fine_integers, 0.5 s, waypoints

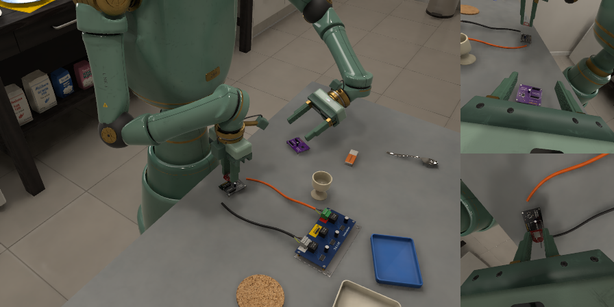R 351 -177 65, 1 0 -100, 97 -24 1, 23. L 391 95 66, -36 -81 -45, -92 39 4, 76. Base. Camera 825 -781 798, -47 59 -66, 78 62 1
35116,-17697,6522,24748,19283,209,2302,39067,9454,6624,11870,-17481,6811,7572,0,0,0

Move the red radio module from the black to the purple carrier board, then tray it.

35123,-17717,6516,24743,19283,209,0,40566,11889,5009,11881,-18351,6864,7572,20,-9,1
